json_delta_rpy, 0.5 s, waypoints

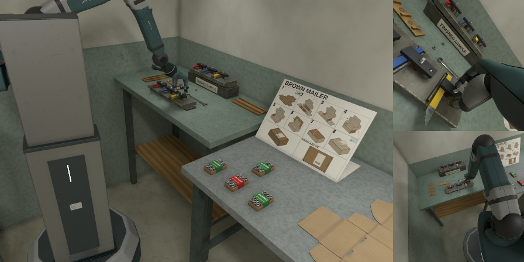R 144 -592 915, -7 -6 -100, 23 -97 4, 15, tips 15 26 124, 15 68 125, 6 42 70. Base. Camera -1227 -40 1536, 78 -37 -50, -41 -91 4

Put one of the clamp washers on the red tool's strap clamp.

{"arm": {"position": {"x": 19.7, "y": -7.1, "z": 22.2}, "rotation": {"roll": -0.7, "pitch": -0.3, "yaw": 1.0}, "grip": 0.16, "thumb": {"thumb_x": -0.5, "thumb_y": -0.5, "thumb_z": 0.0}, "index": {"index_x": -0.4, "index_y": 0.2, "index_z": 0.0}, "middle": {"middle_x": 0.0, "middle_y": 0.1, "middle_z": 3.1}}}
